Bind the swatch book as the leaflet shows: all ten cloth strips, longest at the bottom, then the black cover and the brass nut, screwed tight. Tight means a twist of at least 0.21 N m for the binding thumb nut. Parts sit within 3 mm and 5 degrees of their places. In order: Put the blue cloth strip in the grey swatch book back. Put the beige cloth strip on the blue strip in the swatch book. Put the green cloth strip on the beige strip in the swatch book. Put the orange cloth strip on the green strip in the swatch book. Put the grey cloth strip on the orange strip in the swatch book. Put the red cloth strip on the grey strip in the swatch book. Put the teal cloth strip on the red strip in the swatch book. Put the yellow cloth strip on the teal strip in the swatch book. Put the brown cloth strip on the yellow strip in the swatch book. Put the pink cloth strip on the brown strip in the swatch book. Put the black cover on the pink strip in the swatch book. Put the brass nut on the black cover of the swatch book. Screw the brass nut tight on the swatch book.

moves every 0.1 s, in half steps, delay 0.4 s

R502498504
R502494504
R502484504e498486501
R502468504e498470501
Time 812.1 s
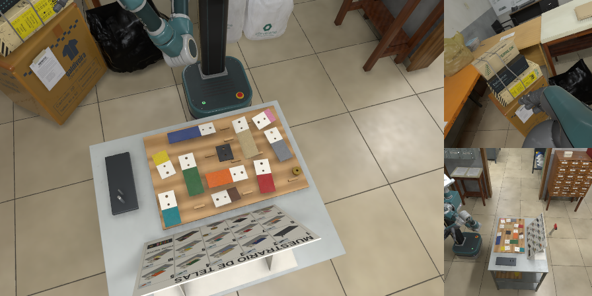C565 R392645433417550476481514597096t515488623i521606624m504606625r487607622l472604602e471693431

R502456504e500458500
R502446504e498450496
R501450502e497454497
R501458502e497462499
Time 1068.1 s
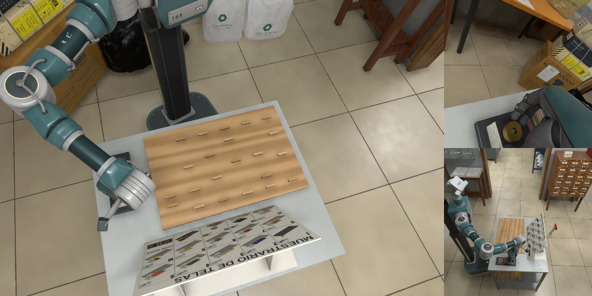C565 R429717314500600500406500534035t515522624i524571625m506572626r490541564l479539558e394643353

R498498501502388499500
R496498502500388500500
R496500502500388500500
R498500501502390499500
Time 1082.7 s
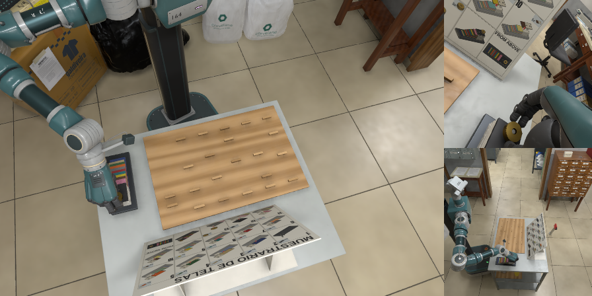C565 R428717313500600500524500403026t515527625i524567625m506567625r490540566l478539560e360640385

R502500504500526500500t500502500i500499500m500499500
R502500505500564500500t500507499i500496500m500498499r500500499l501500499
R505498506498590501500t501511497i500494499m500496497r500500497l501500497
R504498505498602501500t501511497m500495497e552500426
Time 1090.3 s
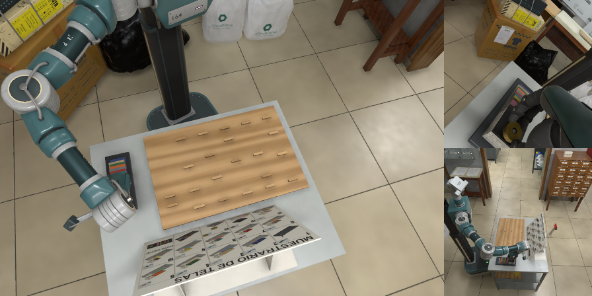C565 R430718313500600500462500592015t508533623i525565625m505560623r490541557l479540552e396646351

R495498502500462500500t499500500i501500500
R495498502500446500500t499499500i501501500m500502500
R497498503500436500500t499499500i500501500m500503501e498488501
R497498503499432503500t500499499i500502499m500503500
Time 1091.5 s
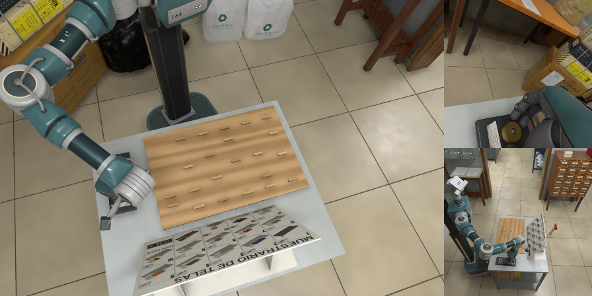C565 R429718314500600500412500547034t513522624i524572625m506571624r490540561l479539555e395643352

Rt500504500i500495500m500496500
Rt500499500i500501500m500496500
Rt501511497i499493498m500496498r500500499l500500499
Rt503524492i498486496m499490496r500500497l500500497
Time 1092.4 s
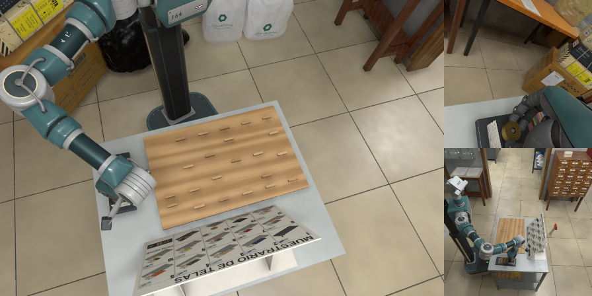C565 R429718314500600500412500547019t515530624i524566626m505561624r490540563l479539557e395643352

R501498502499584498500t507524492i497485495m500491496r500501497l500500498
R501498502499552498500t510524491m500490495l500500498
R499498503500520500500t512523492i496485495r500501498l500501498
Rt513520493m500494498
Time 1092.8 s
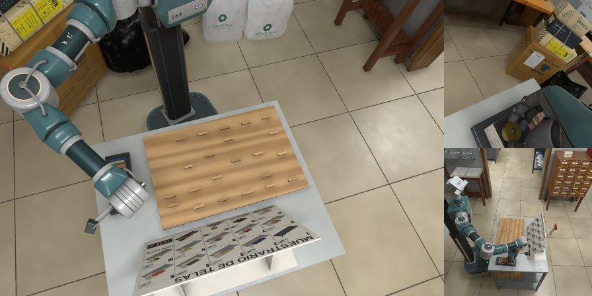C565 R429718313499600500441500581017t509531623i525564626m506561624r490540560l479540554e397645351

Rt513518494m500496499r499501499l500501499
R496496500497496499500t509513496i498489496m500498499
R496498500497480499500t503505499i500496499m500499499r500500501
R496498500500462500500t499500500i501500500m500501500r501499501l500499500e506488495
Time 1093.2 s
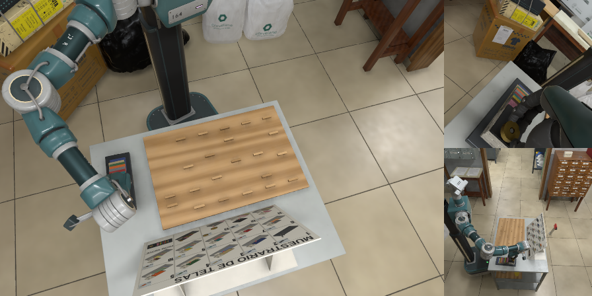C565 R430718313500600501462499593013t509533623i524564626m506558623r490541557l479540552e397646351

R496498502501446502500t499499500i500501500m500501500
R496498502498434501500t499499500i500501500m500503500
R495498502500430500500t500498500i499501500m500503500
R496498500501434502500t501494500i499504499m500508501r500500501l501500501
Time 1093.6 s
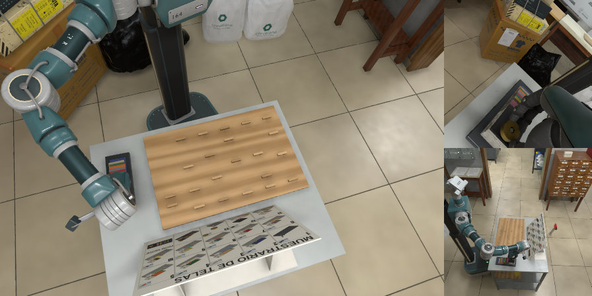C565 R429718313501600500450500586016t510531623i525566626m506558623r490541557l478541552e397645351

R499498503501458502500t504492500m501511501r499500503l501499503
R502498504498484501500t506493501m501511502r499499504
Rt504497501m500505501r500498503l500500505
R502498504500500500500r500500505l500500504
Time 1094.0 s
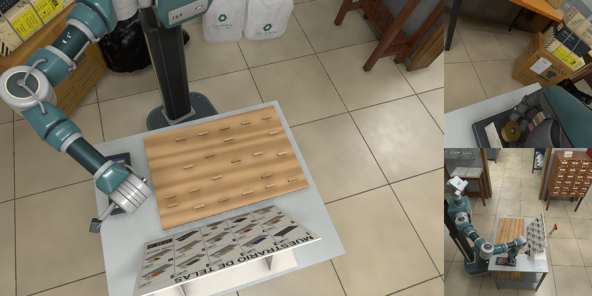C565 R428718314500600500413500549026t509527623i524570625m506565624r491540558l479540552e395643352

Rt501504500i500498500m500498500r500501505l500500504
Rt501509500i500492500m500492500
Rt501505500i500494500m500495500
Rt501508498i499497499m500497499r500500499
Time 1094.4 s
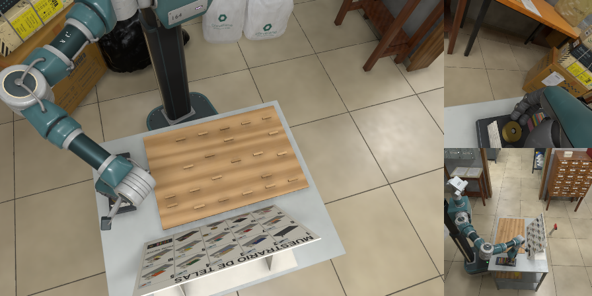C565 R428718314500600500411500546035t514522624i524572625m506572625r490539563l479539557e395643352

Rt502519494i498492497m500493497r500500497l500500498
Rt503530488i498486495m500488495l501500497
R499498503500506500500t503529488i498484495r500500497
R499498503500538500500t502522492i498486496m500493497r500500497l501501497
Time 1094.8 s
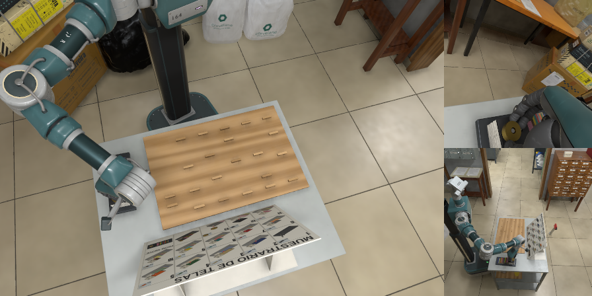C565 R429718314500600500411500547024t515528624i524567625m506566625r490540566l479539559e395643352

R499498503498574501500t503521493m499493498r500500497
R501498502498590501500t504524491i498486496m499492497r500500497l500500498
R501498502499586498500t507527489i498485495m499491496r500500497l500500498
R499496503499554498500t510528488i498484495l500500498
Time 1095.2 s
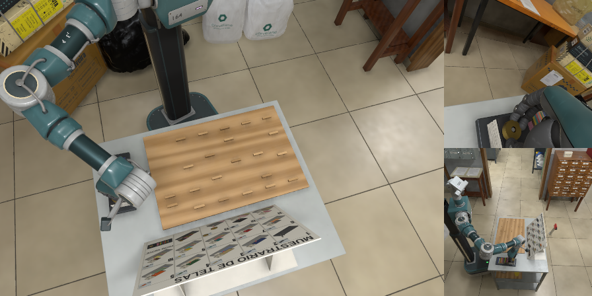C565 R429718313500600500418500557019t514531623i524567625m506563623r490540562l479539556e396643352

R496496502500522500500t511528488i497481494m500493498r500501498l500501498
Ri497480494
hold
Rt509520493i497485495m500498499r500501499
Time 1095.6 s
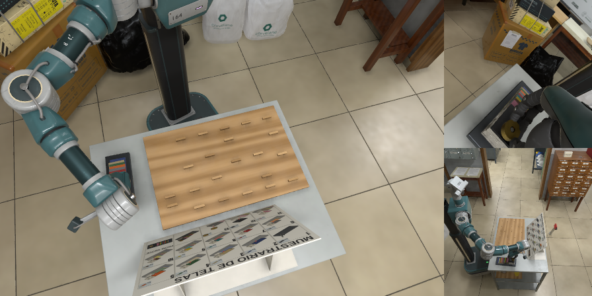C565 R430718313500600500460500592012t509535622i524566625m505558621r490540559l479540553e396646352

Rt503507498i498495498m500500499r499500500
Rt500499500i499501500m500502500r500499500
Rt500499500i500502500
Rt501499500i500502500m500503501
Rt501499499i500503499m500503500
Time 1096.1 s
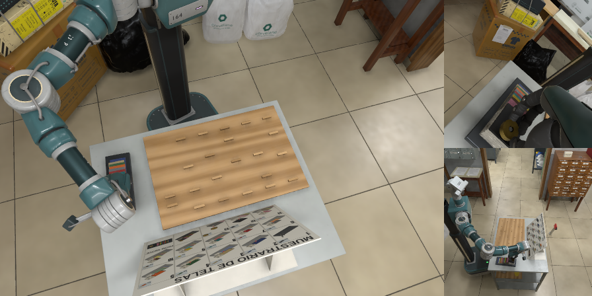C565 R430718313500600500462500593012t510534623i525566625m505556621r490541557l479541552e396646352

Rt502494500i500505500m500507501r500500502l500499501
Rt505491501i499504500m500511502r500500503l501498503
Rt507490502i499501501m501510503r500499504l500499505
Rt504495501r499501505
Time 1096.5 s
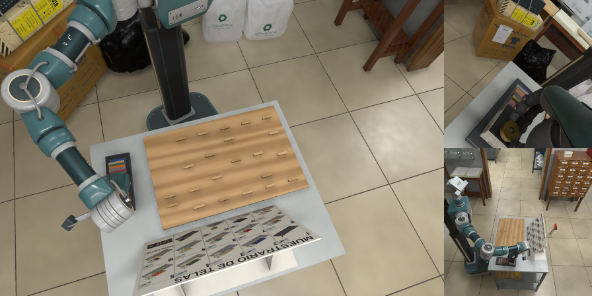C565 R429717313500600500462500593018t508531623i525568625m505559622r491540557l479541552e396646352

Rt502499501l500500502
Rr500501503l500500502
Rr500500502
Rl500500502
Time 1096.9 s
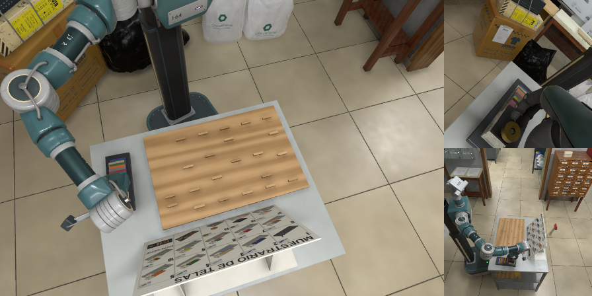C565 R429717313500600500463500593035t515521624i524572626m506570625r490540562l478539556e396646352

Rr500500501
R502498504500496500500l501500501
R499498503500480500500
R496500502500462500500
R495500502500446500500
R495498502500434500500e496490502
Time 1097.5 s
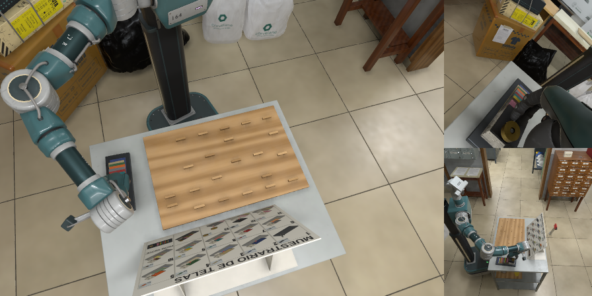C565 R429717313500600500461500592034t515522625i524571626m506571625r490541566l478539559e396646352

R496498502499430503500
R496498502499436503500
R498498501500460500500
R499498503
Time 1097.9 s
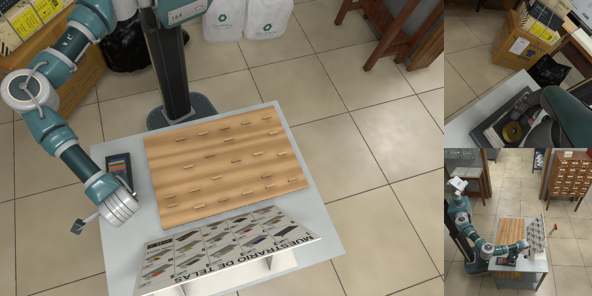C565 R428718313501600500434500576034t515522625i524571626m506571625r490541566l479539559e396644352

hold
hold
Rt500504500i500496500m500498501
R502500504500506500500t500506500i500493500m500492501
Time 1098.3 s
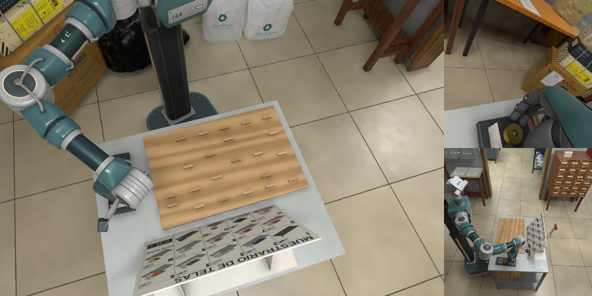C565 R427718313500600500411500545034t515522625i524571626m506571625r490541566l479539559e394643353

R502500504500538500500t500506500i500493500m500493500
R503498503498566501500t500501500i500493500m500494500
R501498502500550500500t500505499i499497499m500498499
R499498503500520500500t502517495i498492497m500493497r500500498l500500498
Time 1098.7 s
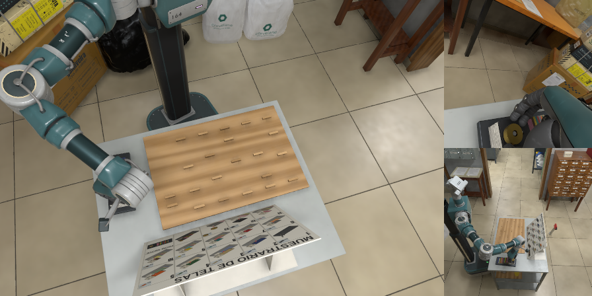C565 R427718313500600500412500547028t515525625i524567626m506568626r490541566l479539559e394643353

R502498504t504529490i498488495m499488494r500500497
Rt505532487i498486494m499486493r500500497l501500497
R500498504500504500500t504533487i498484494m499484493r500500497
R500498504500534500500i497483494r500500497l501501498e504498498
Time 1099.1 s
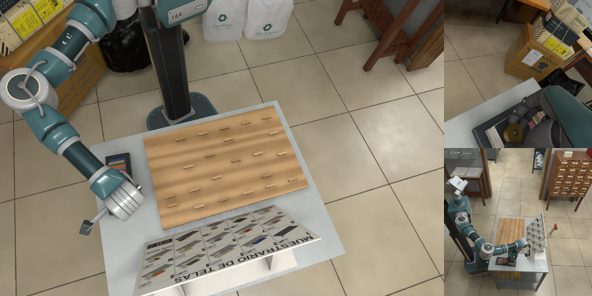C565 R427718313500600500432500574022t514527624i524563625m506564625r490541565l479539559e396645352

R500496504500560500500r500500497l500500498
R502496504500546500500t504531488i497485495m500487495r500500497l500500498
Rt507529489i497488496m500488495l500500498
Rt509526491i497489497m500488495r500501497l500501498
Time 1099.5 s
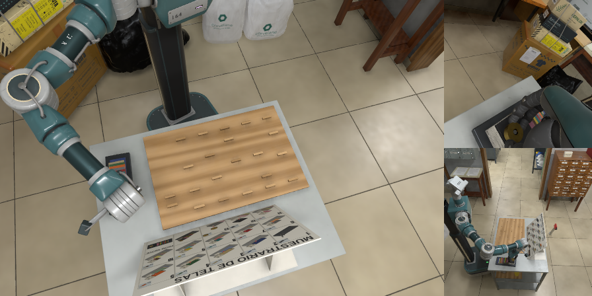C565 R428718313500600500440500580019t514529624i525562625m505562624r490540561l479539556e396644351

R502498505t509523492i497491497m500489495l500501498
R502498505500506500500t509520494i497491497m500491496
R502498505499530498500t509519494i498492497m500492496r499501499l500501499
R502498505497550499500t509518495m499492497
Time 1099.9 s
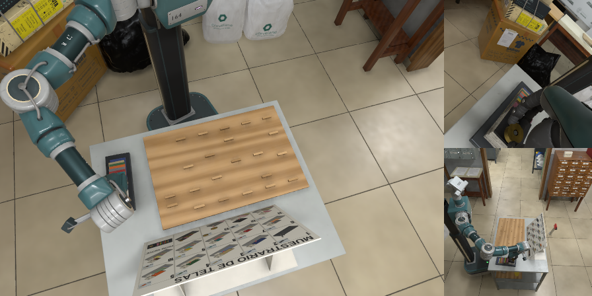C565 R427718313500600500458500591019t511529624i525561625m506563625r490541558l479540553e396645352

R502498504498538501500m499493497r500501499l500501499
R502498504500516500500t508521494i497491497m499492497r500501499
Rt509522493i497490497m500491496
Rt509524492m500490496
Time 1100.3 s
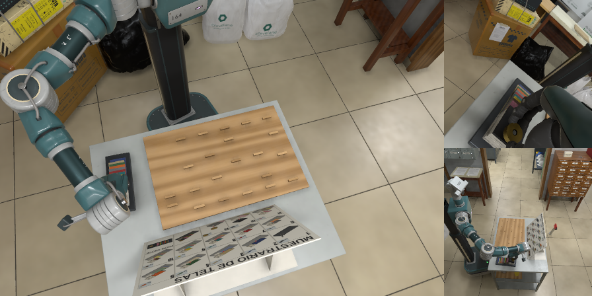C565 R428718313500600500476500597020t512528624i525562625m506562625r490542557l478541551e395645352

Rt507518495i498492497m500493497
Rt502506499i499497499m499497499
Rt500499500i500501500m499500500
Rt500499500m500501500
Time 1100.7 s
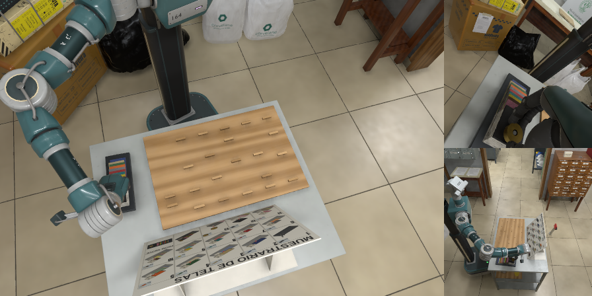C565 R428718313500600500483500599020t513528624i524563625m506562625r490543556l478542551e395646352

Rt500499500i500501500m500503500
Rt500498500i500502500m500503500
Rt500495500i500506500m500506500r500499502l500499501
Rt501493500i500509500m500509501
Rt502495500m500508500r500498506l500499504
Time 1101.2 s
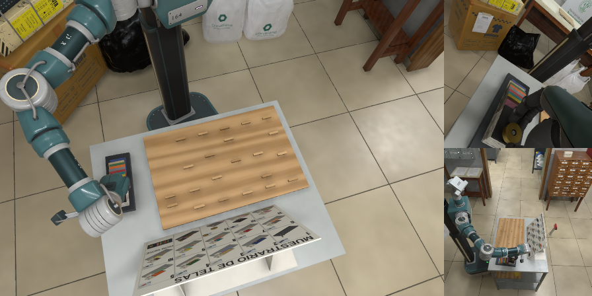C565 R428718313500600500483500599024t513526624i524565626m506564625r490543556l478542551e395646352

Rt502498500r500499504l501498505
Rl501499506
Rr500500502
Rm501500500
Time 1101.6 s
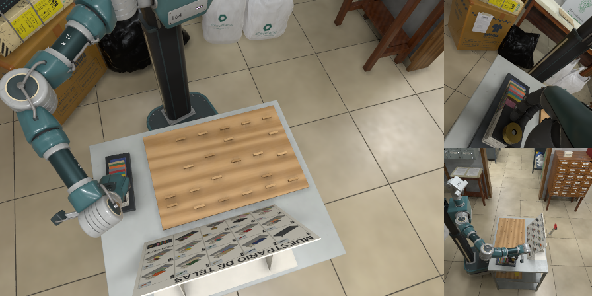C565 R428718313500600500483500599039t513519624i524573626m506573625r490541559l478541553e395646352

Rr500500502l500500502
Rr500500502
Rr500500502
Rr500500502
R501498502500496500500t500503500i499497500m500498500
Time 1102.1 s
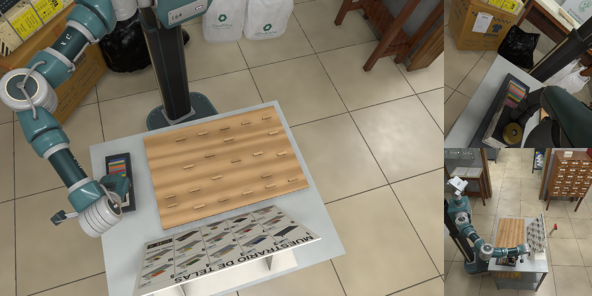C565 R428718313500600500483500599041t515519624i524574626m507575625r490541564l478539559e395646352

R501498502500480500500t501504500m500499500
R500498504500462500500t501512498i499494499m499495499r500500498l501500498
R500498504500448500500t500502500i500498500m500499500r500500501l501500500
R499498503500440500500t500498500i500501500m500499500r500500501
R499498503500436500500t499496501m500500501
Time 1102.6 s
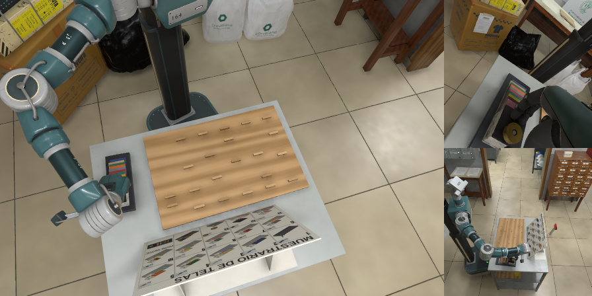C565 R428718313500600500477500597037t515521624i523572626m507573625r490540566l478539560e395646352

R499498503501440502500t500498500
R499498503501464502500
hold
hold
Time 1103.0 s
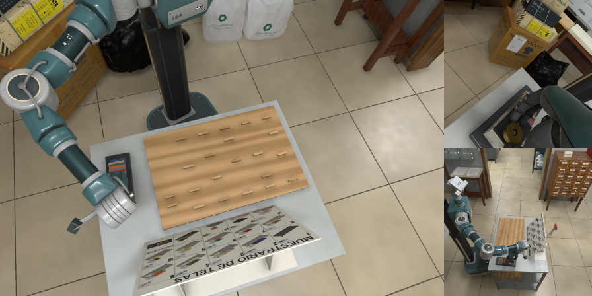C565 R428718313501600500438501578033t515523624i523571625m506571625r490540566l479539560e396645352

Rt500503500i500497500m500497500
Rt500508500i500492500m500491500
Rt500512500i500488500m500489500
Rt500504499i500499499m500499499
Rt501513496i499497498m500497497r500500498l500500498
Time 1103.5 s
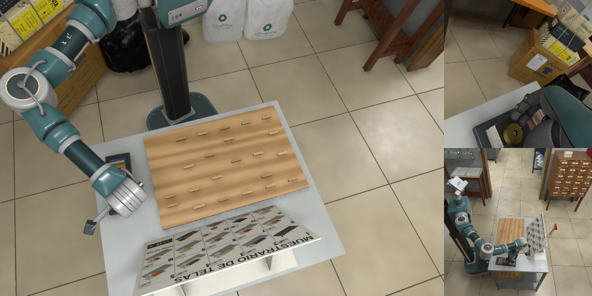C565 R427718313500600500426500567034t515522624i523571625m506571625r490540566l479539560e395644352

Rt503525490i498491496m499491494r500500497
R500498504500504500500t503531487i498487495m499488494r500500497l500500497
R500498504500536500500t503529488r500500497
R500498504498570501500t504530488i498485495m500486495r500500497l501500498e507500497
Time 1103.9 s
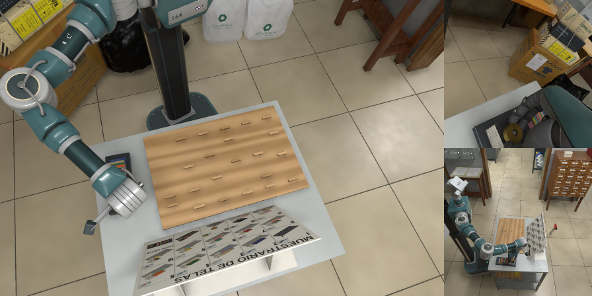C565 R428718313500600500426500567023t515527625i524565625m506564625r490540566l479539560e395644352

R500498504498586501500r500500497l501501498
R500496504500582500500t509530488r500500497l501501498
R496496502499552498500l500500498
R498498501499522498500t513530488r500501497l500500498
